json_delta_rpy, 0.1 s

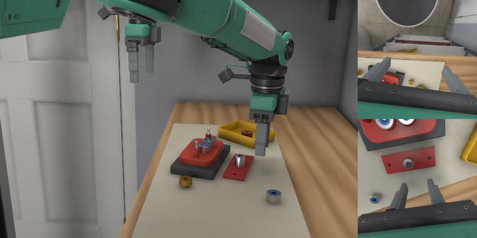R 618 30 65, 0 0 -100, 11 99 0, 42. L 313 151 181, 0 0 -100, 0 100 0, 110. Camera 620 -777 382, -21 93 -31, 97 23 1

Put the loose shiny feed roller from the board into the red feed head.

{"right": {"position": {"x": 5.1, "y": -20.6, "z": -0.8}}, "left": {"position": {"x": 0.0, "y": -0.3, "z": 0.0}}}
